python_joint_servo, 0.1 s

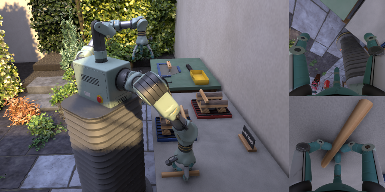R joints 57 138 -118 125 -110 40 115, -36 -552 850, 0 -1 -100, 76 65 -1, 22, tips 0 -23 132, 14 11 130, -13 11 131. L joints 119 25 -102 83 -103 116 -58, 522 131 1152, 0 0 -100, 26 -97 0, 142, tips 0 82 147, 71 -41 147, -71 -41 147. Torso joints 368. Base. Camera -686 -880 1624, 68 57 -46, 63 -78 -4
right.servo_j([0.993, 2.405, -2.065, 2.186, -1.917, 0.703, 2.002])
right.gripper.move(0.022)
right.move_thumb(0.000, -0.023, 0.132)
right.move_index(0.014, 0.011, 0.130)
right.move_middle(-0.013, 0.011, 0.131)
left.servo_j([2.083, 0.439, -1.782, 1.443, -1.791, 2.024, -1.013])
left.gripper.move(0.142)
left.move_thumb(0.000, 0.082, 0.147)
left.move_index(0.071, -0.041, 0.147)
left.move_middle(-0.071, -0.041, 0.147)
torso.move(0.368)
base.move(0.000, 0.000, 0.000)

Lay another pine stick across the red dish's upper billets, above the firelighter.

right.servo_j([0.894, 2.445, -1.901, 2.262, -1.837, 0.760, 1.936])
right.gripper.move(0.007)
right.move_thumb(0.000, -0.017, 0.130)
right.move_index(0.012, 0.007, 0.128)
right.move_middle(-0.010, 0.007, 0.129)
left.servo_j([2.083, 0.441, -1.783, 1.443, -1.791, 2.024, -1.015])
